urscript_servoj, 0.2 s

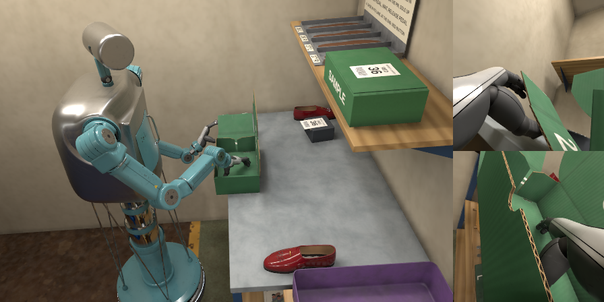R joints 33 1 -55 80 17 -58 11, 446 83 847, 2 2 -100, 72 70 3, 96, tips 15 -37 105, 21 129 107, 4 130 108. L joints -11 4 6 72 23 62 40, 403 347 915, 99 -8 7, -2 -75 -66, 65, tips 16 -7 124, 21 -87 125, 4 -86 125. Torso joints 393. Base. Camera 485 -1147 1901, -4 80 -60, 100 -1 -8
servoj([0.5718, 0.0188, -0.9617, 1.3908, 0.2971, -1.0120, 0.1983]) # right
rq_move(0) # right
set_thumb([0.015, -0.037, 0.105]) # right
set_index([0.021, 0.129, 0.107]) # right
set_middle([0.004, 0.130, 0.108]) # right
servoj([-0.1943, 0.0615, 0.1025, 1.2505, 0.4086, 1.0859, 0.7010]) # left
rq_move(83) # left
set_thumb([0.016, -0.007, 0.124]) # left
set_index([0.021, -0.087, 0.125]) # left
set_middle([0.004, -0.086, 0.125]) # left
set_torso([0.393])
set_base([0.000, 0.000, 0.0000])

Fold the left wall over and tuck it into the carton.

servoj([0.5707, 0.0160, -0.9653, 1.3643, 0.3038, -1.0034, 0.1917]) # right
set_thumb([0.015, -0.031, 0.110]) # right
set_middle([0.005, 0.122, 0.113]) # right
servoj([-0.1830, 0.1018, 0.0874, 1.2276, 0.3277, 1.1460, 0.6360]) # left
rq_move(85) # left
set_base([0.000, 0.000, -0.0002])
